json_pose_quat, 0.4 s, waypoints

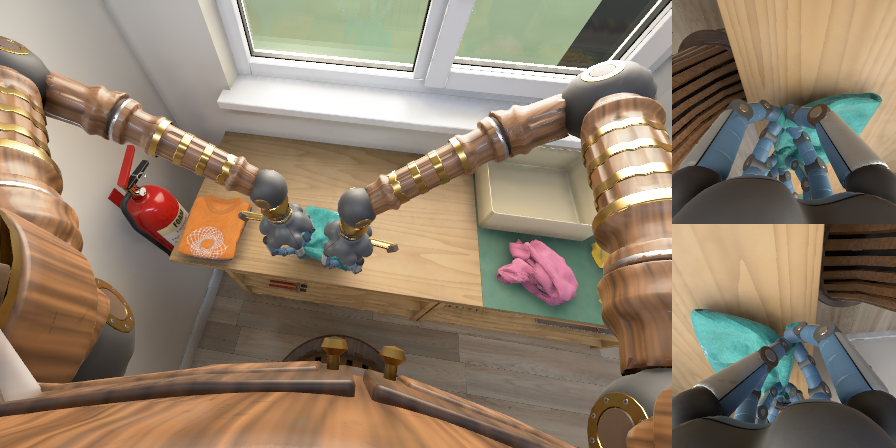R 419 41 906, 0 8 -100, -64 77 6, 0, tips 0 5 177, 15 -1 175, 5 24 179, -22 2 175. L 431 183 908, -1 -9 -100, 75 66 -7, 4, tips 0 11 180, 14 -3 174, 0 -12 179, -18 -2 177. Base. Camera 101 12 1709, 46 7 -88, 15 -99 0
{"right": {"position": [0.419, 0.041, 0.906], "rotation": [0.015, -0.338, 0.940, 0.039], "gripper": 0.000, "thumb": [0.000, 0.005, 0.177], "index": [0.015, -0.001, 0.175], "middle": [0.005, 0.024, 0.179], "ring": [-0.022, 0.002, 0.175]}, "left": {"position": [0.431, 0.183, 0.908], "rotation": [0.014, 0.408, 0.912, -0.042], "gripper": 0.004, "thumb": [0.000, 0.011, 0.180], "index": [0.014, -0.003, 0.174], "middle": [0.000, -0.012, 0.179], "ring": [-0.018, -0.002, 0.177]}, "base": [0.000, 0.000, 0.000]}

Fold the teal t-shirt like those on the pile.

{"right": {"position": [0.404, 0.045, 0.883], "rotation": [0.013, -0.338, 0.940, 0.040], "thumb": [0.000, 0.011, 0.173], "index": [0.006, 0.000, 0.170], "middle": [0.000, 0.006, 0.169], "ring": [-0.012, 0.000, 0.170]}, "left": {"position": [0.415, 0.186, 0.886], "rotation": [0.011, 0.409, 0.911, -0.042], "gripper": 0.000, "thumb": [0.000, -0.004, 0.171], "index": [0.007, 0.000, 0.170], "middle": [0.000, 0.005, 0.168], "ring": [-0.004, 0.000, 0.170]}}
